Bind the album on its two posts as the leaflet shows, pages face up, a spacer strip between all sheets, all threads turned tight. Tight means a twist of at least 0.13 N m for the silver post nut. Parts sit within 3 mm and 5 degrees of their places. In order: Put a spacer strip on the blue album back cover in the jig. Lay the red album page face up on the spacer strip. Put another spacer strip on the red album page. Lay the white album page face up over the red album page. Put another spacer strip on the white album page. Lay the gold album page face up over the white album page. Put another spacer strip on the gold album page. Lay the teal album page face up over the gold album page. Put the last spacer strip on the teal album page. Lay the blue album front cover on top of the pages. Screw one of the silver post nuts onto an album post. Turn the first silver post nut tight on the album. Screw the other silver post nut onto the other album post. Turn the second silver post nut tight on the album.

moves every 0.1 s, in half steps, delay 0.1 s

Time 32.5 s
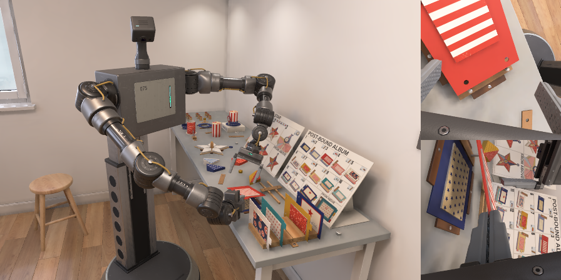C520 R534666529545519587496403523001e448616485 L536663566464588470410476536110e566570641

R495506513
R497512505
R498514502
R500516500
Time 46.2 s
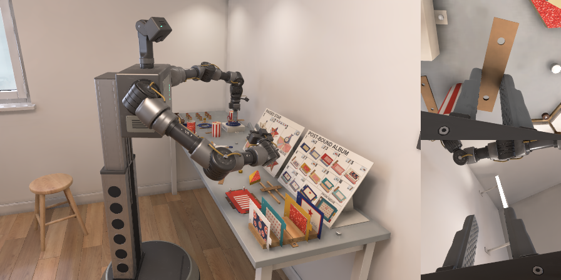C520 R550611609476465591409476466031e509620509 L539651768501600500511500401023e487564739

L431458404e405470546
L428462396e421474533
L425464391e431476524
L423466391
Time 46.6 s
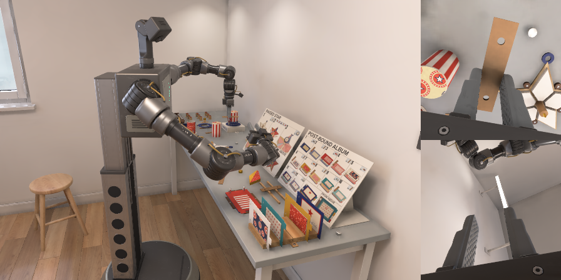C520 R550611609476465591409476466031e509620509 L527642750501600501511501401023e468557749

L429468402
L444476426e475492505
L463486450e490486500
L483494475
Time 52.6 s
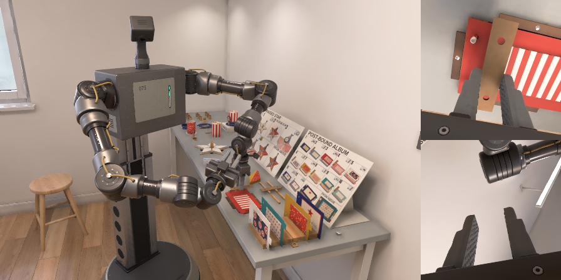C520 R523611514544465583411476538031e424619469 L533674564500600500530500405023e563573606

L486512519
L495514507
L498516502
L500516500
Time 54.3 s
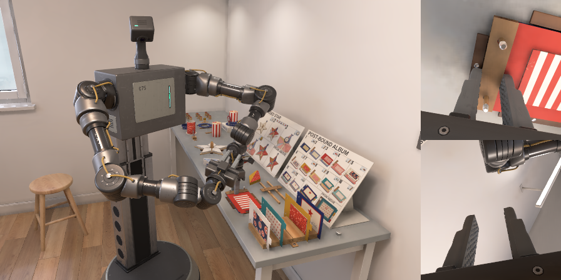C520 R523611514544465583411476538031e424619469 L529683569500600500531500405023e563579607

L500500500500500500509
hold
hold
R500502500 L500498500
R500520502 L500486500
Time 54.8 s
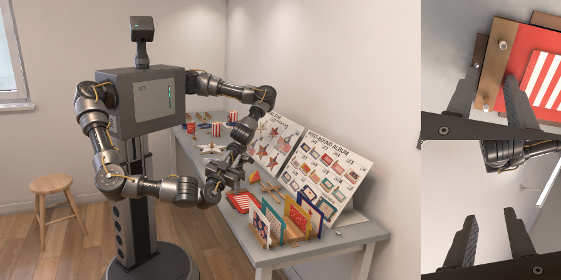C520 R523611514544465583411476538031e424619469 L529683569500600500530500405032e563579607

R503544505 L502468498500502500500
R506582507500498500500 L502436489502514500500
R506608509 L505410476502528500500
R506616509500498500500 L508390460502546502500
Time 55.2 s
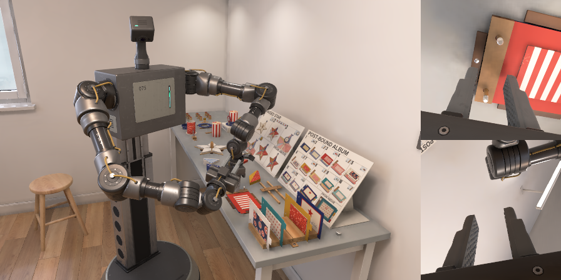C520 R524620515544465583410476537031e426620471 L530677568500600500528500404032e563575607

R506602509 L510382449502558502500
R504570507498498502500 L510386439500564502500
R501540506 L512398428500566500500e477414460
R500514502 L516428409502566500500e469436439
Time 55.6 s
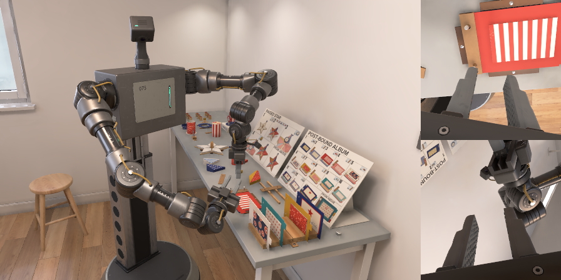C520 R525639516543465584410476536031e435621479 L531655559500600501492501400032e562558602

L520460388502568500500e458464417
L523486373502568500500e452486406
L528498366500566500500e443494401
L527500364500566500500
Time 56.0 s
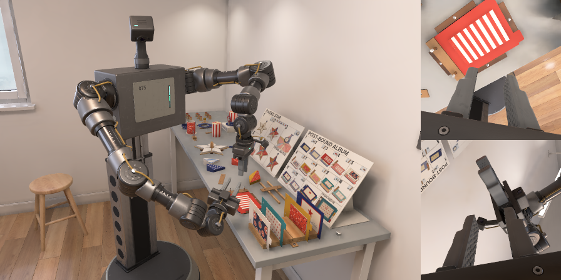C520 R525641516543466584410476536031e436621480 L535645538500600502449502414032e555549588

L527502364500568498500
L523508373500566498500
L521518385500562498500
L517524413498550498500
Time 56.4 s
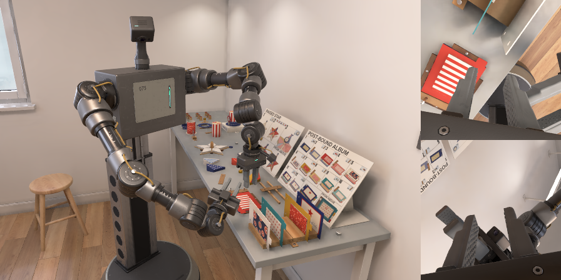C520 R525641516543466584410475536031e436621480 L540645512501600503416502445032e540550567

L513528446498534498500
L509520476498518498500e480530480
hold
hold
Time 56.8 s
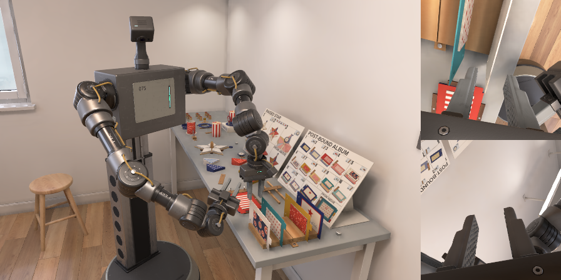C520 R525641516543466584410475536031e436621480 L542649499502600502405502469032e528556556

L500502502
hold
hold
L500508500
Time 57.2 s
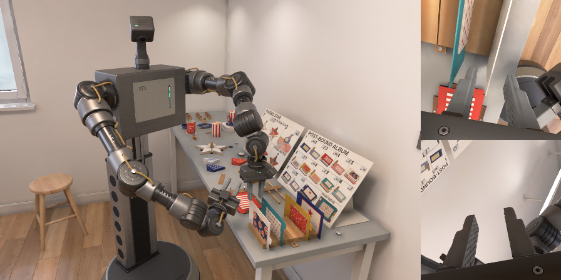C520 R525641516543466584410475536031e436621480 L542650499502600501405502469032e529557556

L498518502
L498534500
L498544500
L500542500500502498500e497540496
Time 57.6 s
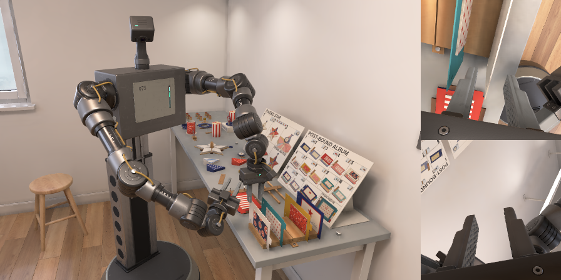C520 R525641516543466584410475536031e436621480 L542653500502600501405502469032e528560556

L500530500
L500516500
hold
hold
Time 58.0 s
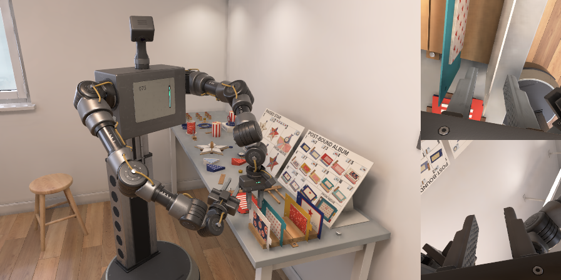C520 R525641516543466584410475536031e436621480 L542660499503600501405503470032e528565555

hold
L500500500500500500468
hold
hold
hold
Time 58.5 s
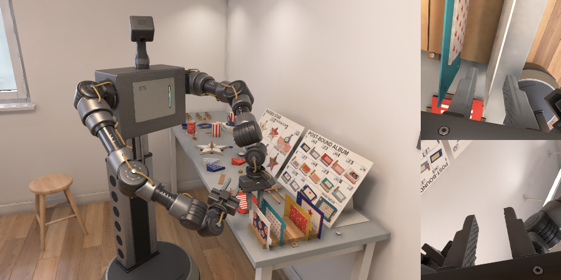C520 R525641516543466584410475536031e436621480 L542660499503600501405503470023e528566555

hold
hold
L500492502
L500480502
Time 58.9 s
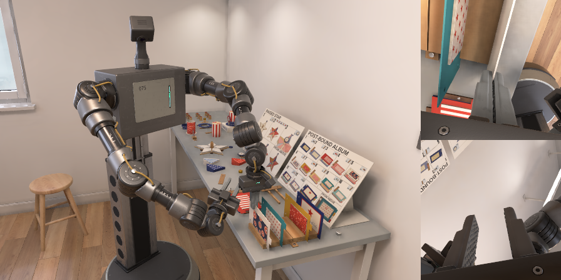C520 R525641516543466584410475536031e436621480 L542660499503600501405503470000e528566555

L500454500
L502424500
L501398504500500500500
L500380508498502502500
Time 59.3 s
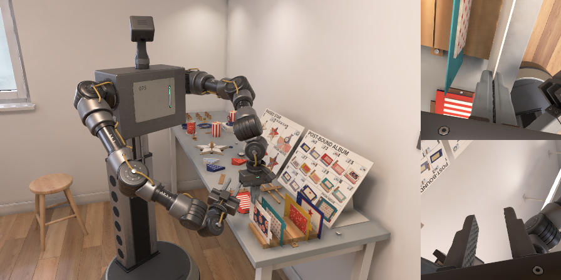C520 R525641516543466584410475536031e436621480 L542652500503600501405503470000e529560556

L503392532495508505500
L507420566489518508500
L512456600482526514500
L513480624477534517500
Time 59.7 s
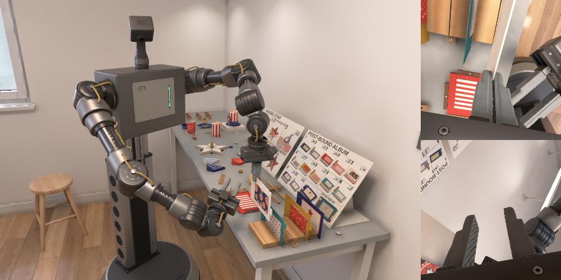C520 R524641516543466584410476536031e436621480 L543632505501600497403500475000e538544566

L512492638475536519500
L509498641475538519500
R498498502 L508496639473538520500
R502496508 L509498641473540520500
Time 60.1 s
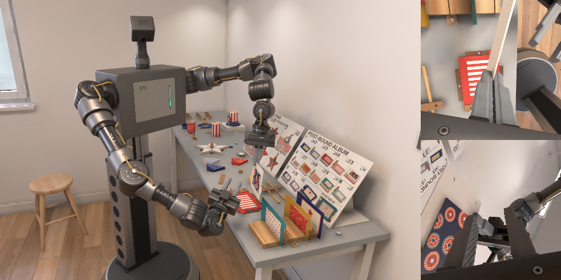C520 R525641517543466584410475536031e436621480 L545629530487598483401487499000e559542601

R511492522 L508496637475538519500
R521484541 L508498627477534519500e508522660
R528476556 L507498603482528514500
R531472563 L503500565488518511500
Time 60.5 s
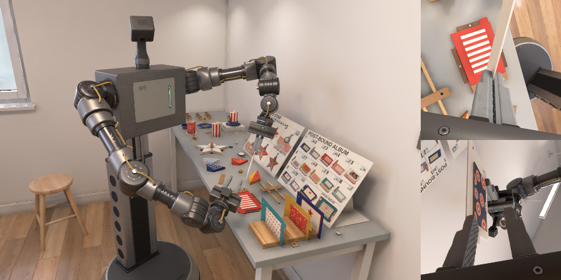C520 R527640521543466584410475536031e437622481 L547628556470591472406478527000e566547636

R530474557 L498500531495510505500
R523482542
R513490524 L500500502
R504496511
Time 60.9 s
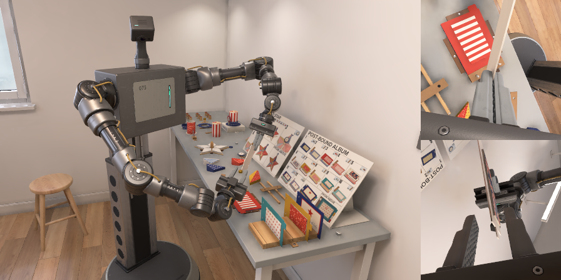C520 R533635532543466584410475536031e440623485 L548628565464588470410476536000e565548646

hold
hold
R500500500
R500500500502500498468
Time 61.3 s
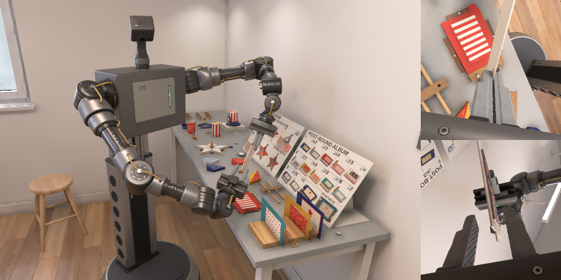C520 R533634533543466584410475536031e440623486 L548628565464588470410475536000e565548646

hold
hold
hold
hold
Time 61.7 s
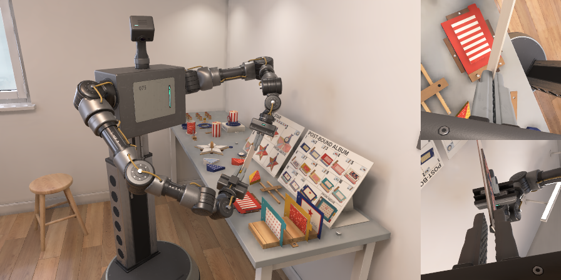C520 R533634533542465584410476536003e440623486 L548628565464588470410475536000e565548646

hold
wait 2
L498500500500500500530
hold
hold
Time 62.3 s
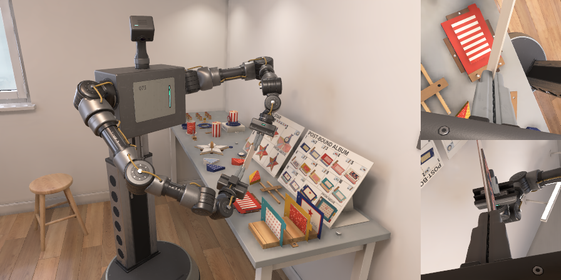C520 R533634533542465584410476536000e440623486 L548628565464588470410475536003e565548646

L500500500
hold
hold
L500498500500500500540
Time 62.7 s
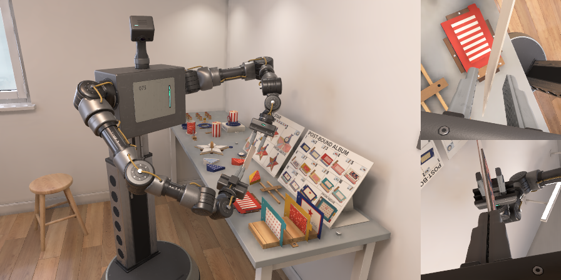C520 R533634533542465584410476536000e440623486 L548628565464588470410475536030e565548646

L502494502500500500540
R500502498499500506500 L507484505500500500540
R502508498501500514500 L513468512500500500540
R503518493502498528500 L515462513500500500540
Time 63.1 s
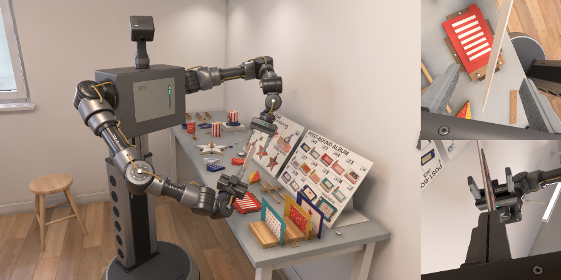C520 R533635533543467584410474536000e440623486 L549626566464588470410475536070e565548647

R502530491505496544500 L513466512
R503536487505496556500 L506480507
R503542487507496562500 L502494502
R505542485505496564500 L494516499
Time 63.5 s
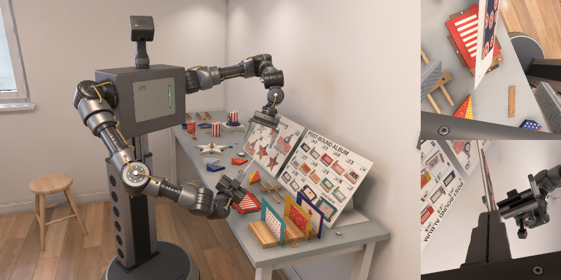C520 R534641531550478584422447533000e438624484 L551620568464588470410475536110e564545650

R503544485505496566500 L485542499
R503542487505496566500 L473574497
R502544487505496564500 L464600495
R502542487505494564500 L456618495e512558477
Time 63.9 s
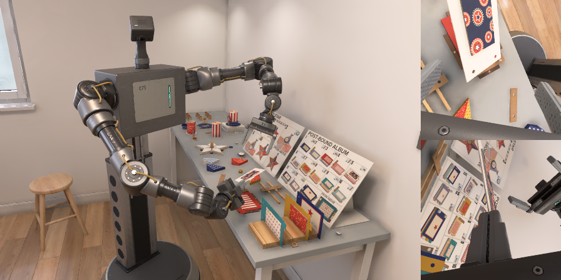C520 R535649528553498585452417528000e438622482 L547630567464588470410475536110e565549649

R501544485505494564500 L454628495e510564471
R500546490505496556500 L458620494e508564468
R499550494505498544500 L462606495
R499546496502498528500 L471578498
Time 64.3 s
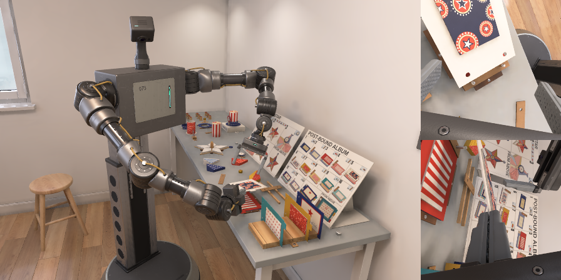C520 R535658526548515587489403523000e446615484 L539654566464588470410475536110e567561643

R500536498 L482546500
R500524498 L492520500
R498512500500500500500
hold
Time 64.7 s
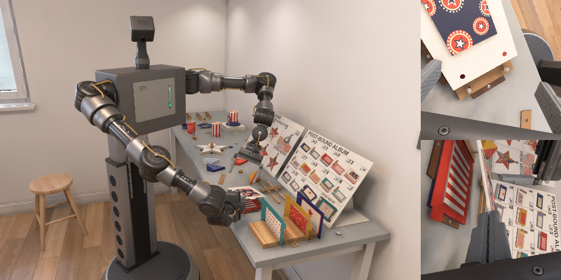C520 R535665526545519587497403523000e453612490 L536663566464588470410475536110e567568640

hold
hold
R498500509
R493502518
R492504528
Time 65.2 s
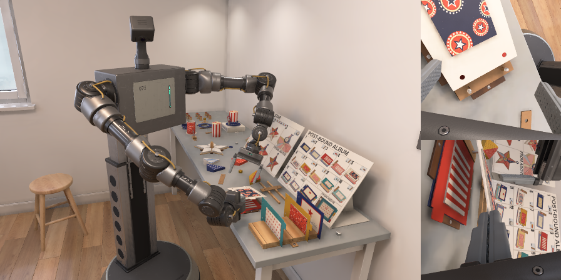C520 R535665526546519587497403523000e453612490 L536663566464588470410475536110e567568640

R490504531
R491506524
R494508511
R498512502
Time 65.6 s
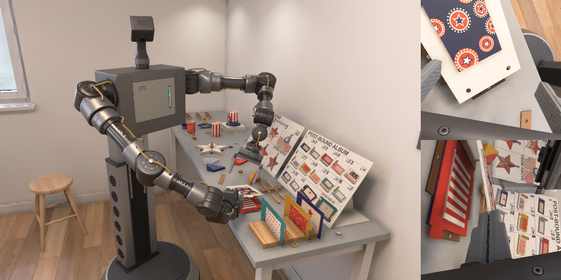C520 R533666531546519587497403523000e449616489 L536663566464588470410475536110e567568640

R500514500
R500516500
R500516502
R500516502
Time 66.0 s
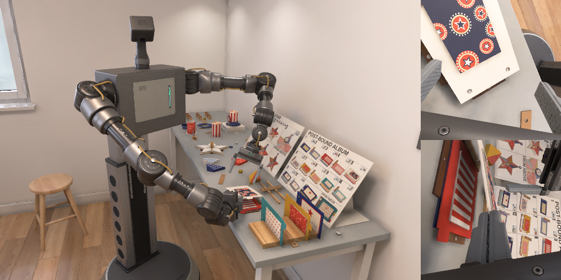C520 R533669532546519587497403522000e451616491 L536663566464588470410475536110e567568640

R500512500
hold
hold
hold
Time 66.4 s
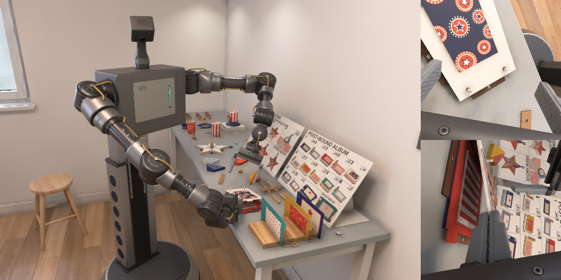C520 R533671532546519587497403523000e452616493 L536663566464588470410475536110e567568640

R500500500500500500540 L502492502505492497460
R500500500500500500540 L504484501513480491460
R500500500500500500540 L506472501523466485460
R498500500500500500540 L507464505531454481460
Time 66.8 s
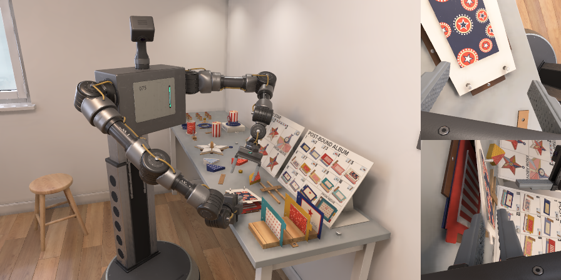C520 R533671532545519587497403523023e452616493 L536661566469591472406477527084e567567639

R499500496500500500532 L507458507536446478463
R500500492 L507456507538444476500e494438409
R504500481 L509458506536450476500e488436400
R506498468 L507464507531456481500e484444411
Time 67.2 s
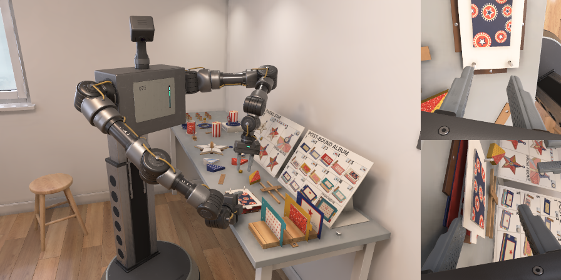C520 R533671531545519587497403523062e452616493 L538653567491599487401489488040e567558628

R502494459 L505476505522470487500e488466439
R495488456500500498470 L503486504513484493500
R484474460 L501496504505494497500
R476454464500502492500
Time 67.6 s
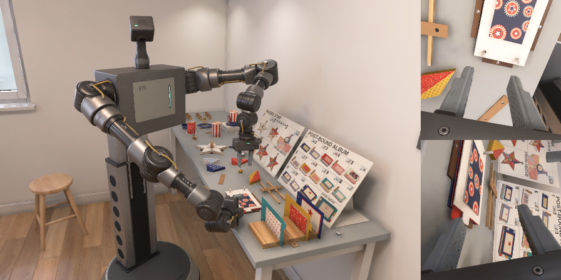C520 R533670523545519587496403523054e454613493 L539648568500600499405500470040e565550616

R476444474497502476500
R478444480495502458500
R485448489494502442500
R490452492495504434500
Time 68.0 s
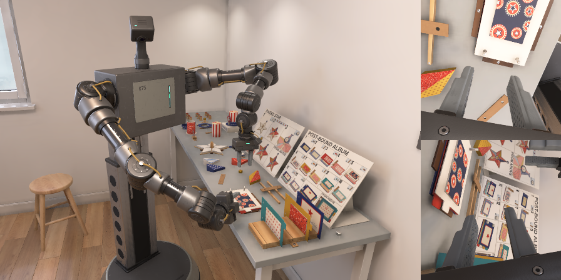C520 R529660518550512586479406525032e444615481 L539648568500600500405500469040e565550615

R495456497495504427500
R495458497495504427500
R493458497493504428500
R491458496494504430500
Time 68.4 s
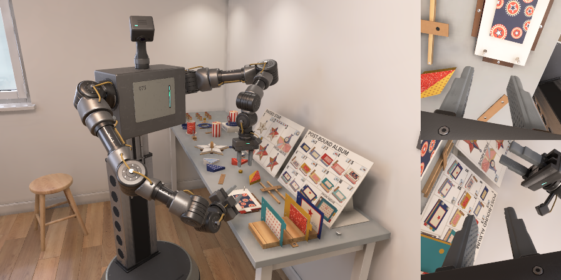C520 R528651517552490585438427530032e436620479 L539648568500600500405500469040e565550615

R489458496496504429500
R491460496496504431500
R492470500495504446500
R494478499496504462500
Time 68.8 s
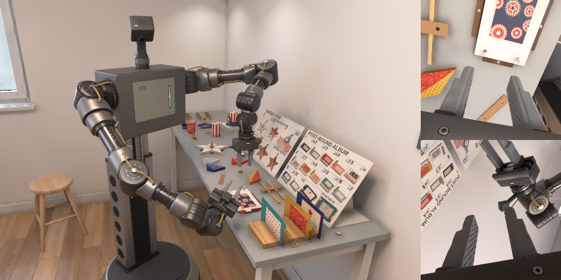C520 R526643516545471584413464534032e437620480 L539648568500600500405500469040e565550615

R496488499500502480500
hold
hold
hold
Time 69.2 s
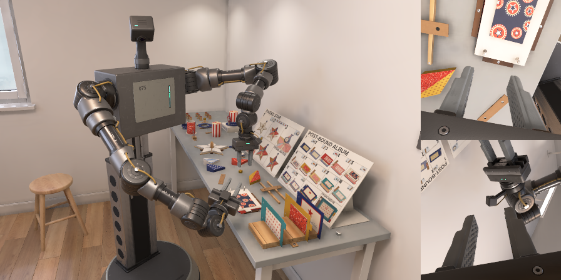C520 R525641516542466584410476536032e438620481 L539648568500600500405500469040e565550615

R500482502
R500460500
R500428498
R498412498
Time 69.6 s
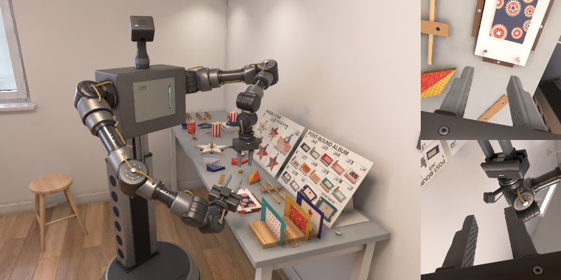C520 R525636516542466584410476536032e437620479 L539649568500600500405500469040e565550615

R498418498
R498440500
R500468500
hold
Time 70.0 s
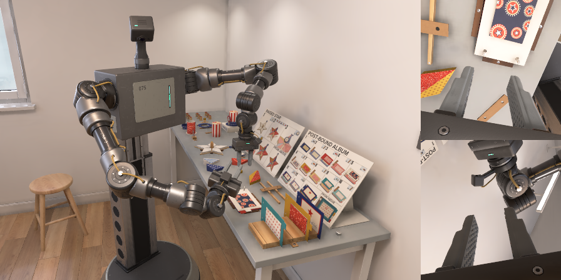C520 R525622517542466584410476536032e431619474 L539648568500600500405500469040e565550615

hold
hold
hold
B498500498
B491500493
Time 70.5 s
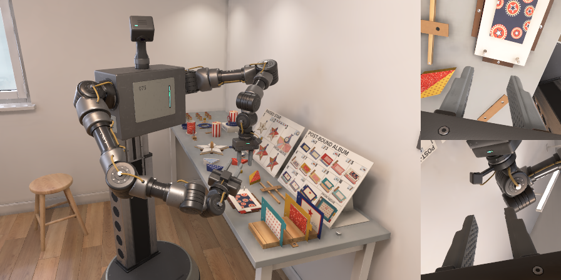C520 R525621516542466584410476536032e430619473 L539648568500600500405500469040e565550615

B481500486
R495496503 B471501479
B461501472
R492496502 L494496501 B453501466
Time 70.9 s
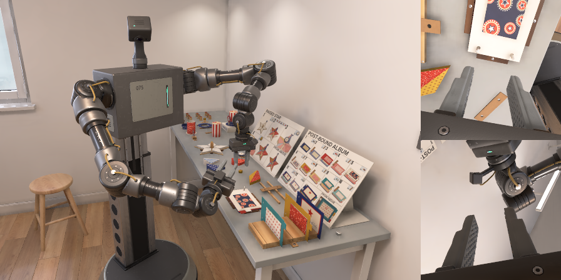C520 R518622517545466582411475538032e421619478 L533649568500600500404500472040e560550615

B445502461
B439503455
B433503452
L496498501 B430503451
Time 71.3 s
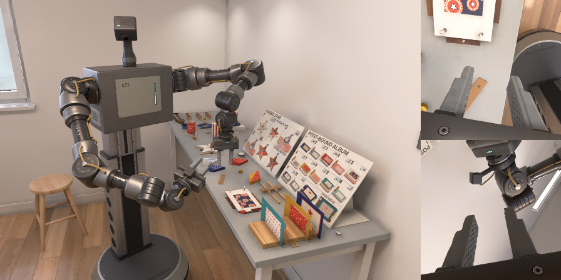C520 R493622522554466577416475548032e392619493 L514649571500600500401500483040e546550614

B429503450
B428504448
B430503450
B432503452
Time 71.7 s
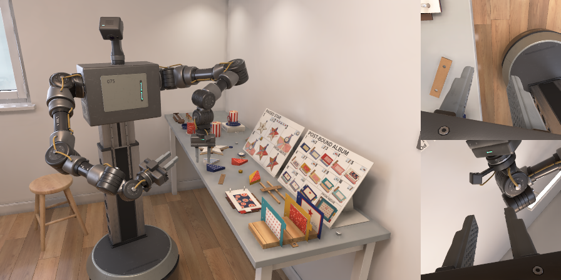C520 R460621533565466568424476560032e357619519 L488648579500600500400500498040e527550615

B436503455
L502500502 B442503458
B449502465
B456502471
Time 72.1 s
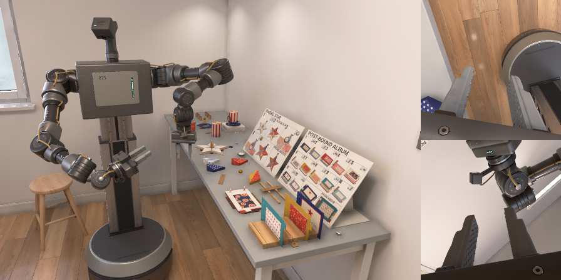C520 R432621547573466559433476570032e329619547 L466648588500600499401500512040e510550619

B466501476
B475501483
R504500497 L502502500 B486501491
hold
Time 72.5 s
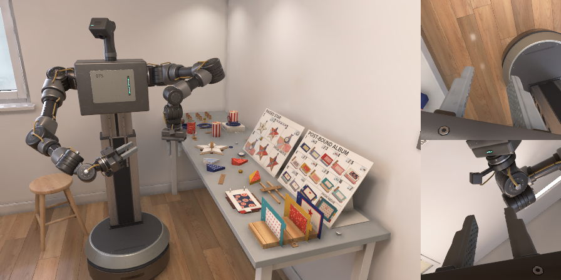C520 R418621557577466553438476575032e315619565 L455648596500600499402500519040e501550623

L504502497
hold
R500502500
hold
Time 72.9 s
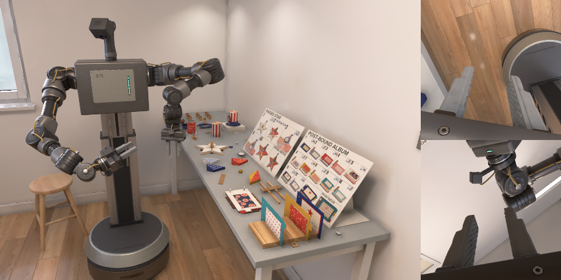C520 R418621557578466553438475575032e314619566 L455649596500600500402500519040e500550624

hold
hold
hold
B500500502
